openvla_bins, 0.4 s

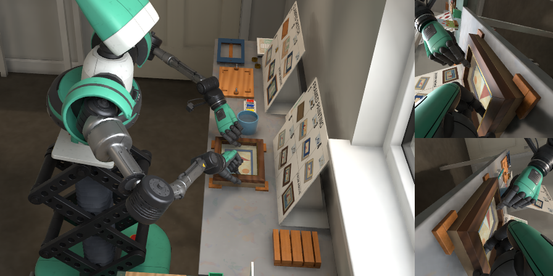R 99 128 1938, 62 60 51, -1 -64 77, 13, tips 14 28 123, 15 67 125, 7 45 62, -10 42 56, -22 42 51. L 108 9 2091, 62 62 48, 2 -62 78, 14, tips 14 -26 123, 15 -66 125, 6 -45 62, -10 -43 56, -22 -42 50. Base. Camera 1316, 4 -79 -61

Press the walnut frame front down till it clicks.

126 113 109 128 128 128 66 129 121 129 128 132 128 128 128 135 128 127 134 128 127 133 127 106 118 127 129 126 64 128 134 129 128 124 128 128 129 136 128 130 134 128 130 132 128 128 128
